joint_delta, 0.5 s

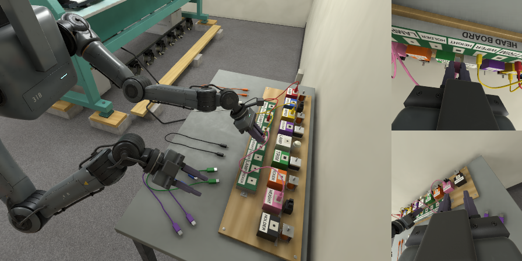R joints 24 18 -18 112 -5 -69 58, 658 -201 199, 89 0 -46, -22 -88 -42, 33. L joints 54 -17 14 46 20 -50 147, 827 138 88, 70 -10 -70, 14 99 0, 15. Torso joints 388. Base. Camera 732 -534 734, -17 70 -69, 97 24 0

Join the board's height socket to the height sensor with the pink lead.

R500500500501500500500500 L491502518476478532499485 B500500500
